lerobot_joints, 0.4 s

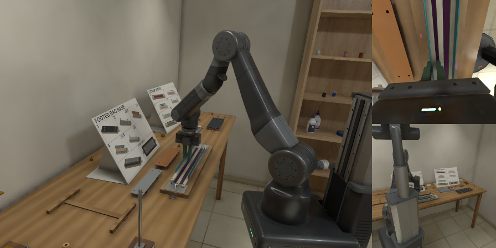R joints 41 46 90 0 45 64, 387 -372 49, 0 0 -100, -96 26 0, 11. Torso joints 447. Base. Camera 407 722 571, 0 -95 -31, -100 -2 6
{"j1.pos": 41.1, "j2.pos": 45.6, "j3.pos": 89.5, "j4.pos": 0.1, "j5.pos": 45.0, "j6.pos": 64.1, "grip.pos": 10, "t1.pos": 447.1, "forward.pos": 0.0, "left.pos": 0.0, "turn_left.pos": 0.0}

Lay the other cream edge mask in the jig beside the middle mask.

{"j1.pos": 41.0, "j2.pos": 45.9, "j3.pos": 89.2, "j4.pos": 0.1, "j5.pos": 45.0, "j6.pos": 64.3, "grip.pos": 0, "t1.pos": 447.1, "forward.pos": 0.0, "left.pos": 0.0, "turn_left.pos": 0.0}
